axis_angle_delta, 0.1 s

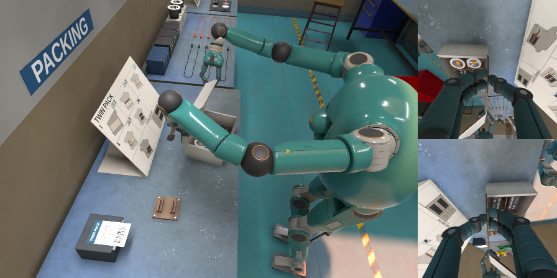R 643 -136 187, 1 47 -88, -100 -1 -1, 0, tips 0 -8 145, 12 7 147, -12 7 146. L 642 190 192, 3 -46 -89, 100 0 3, 0, tips 0 9 145, 12 -8 146, -12 -7 147. Base. Camera 355 892 901, 18 -69 -70, -95 -30 5

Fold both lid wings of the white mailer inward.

right position: 0.0 0.0 0.1; rotation: 0.22 -0.96 0.18 0.1; gripper: 0.0; thumb: 0.0 1.8 -1.0; index: 0.0 -1.5 -0.7; middle: 0.0 -1.3 -0.6
left position: 0.0 0.0 0.0; gripper: 0.0; thumb: 0.0 -1.8 -1.0; index: 0.0 1.3 -0.6; middle: 0.0 1.6 -0.7
base: 0.0 0.0 0.0
